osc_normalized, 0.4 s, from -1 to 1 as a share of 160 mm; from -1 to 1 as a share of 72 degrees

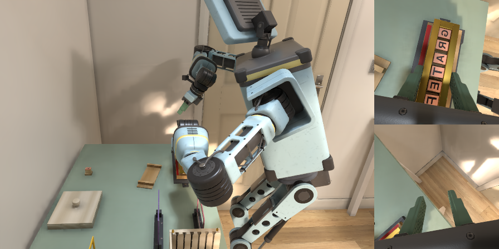R 411 -105 168, 51 -13 -85, -26 -97 0, 38. L 356 127 53, 13 -49 -86, -97 -26 -1, 45. Base. Camera 199 1078 651, 14 -90 -42, -98 -17 4

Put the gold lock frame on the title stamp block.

[0.000, 0.000, 0.000, 0.000, 0.000, 0.000, 0.31, 0.001, -0.001, -0.048, 0.000, 0.000, 0.000, 0.36, 0.000, 0.000, 0.000]
